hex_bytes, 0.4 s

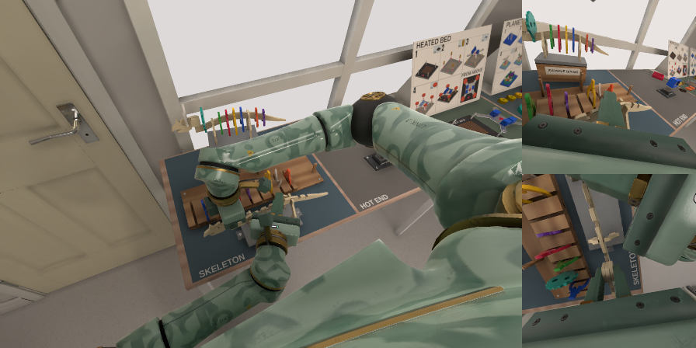R -74 536 274, 1 100 1, 39 1 -92, 17. L 47 522 330, 16 16 97, 99 1 -17, 0. Base. Head -28 52. Camera 643, 0 79 62, 100 0 0

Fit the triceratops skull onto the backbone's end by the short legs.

7FD7FF7BE807807804BA5800800800800800800FFF800800800800800
